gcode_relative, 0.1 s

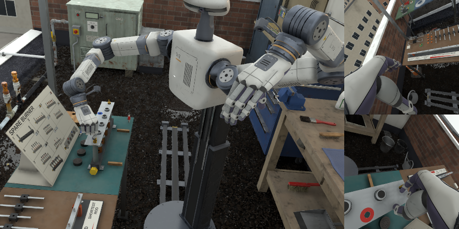R 488 -150 1022, 1 0 -100, -17 99 0, 18, tips 15 24 124, 14 70 125, 7 43 74, -10 40 66, -22 39 60. L 350 534 1494, 0 0 -100, -100 0 0, 96, tips 15 12 123, 21 -106 124, 4 -106 125, -13 -107 122, -28 -104 102. Base. Camera 851 939 1832, -51 -69 -52, -84 54 10

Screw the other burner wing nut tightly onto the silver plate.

T1 G91 G1 X-3.5 Y5.4 Z-0.2 A0.0 B0.1 C-0.5 S16.4
